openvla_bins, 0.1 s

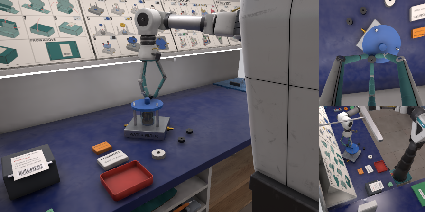R -39 -45 892, 2 94 34, -100 0 4, 27, tips 0 -20 199, 17 10 200, -18 10 199. Base. Camera 408, -2 -94 -35

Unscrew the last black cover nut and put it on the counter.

128 128 128 128 125 127 29 128 130 128 128 128 128 130 127 128 128 128 128
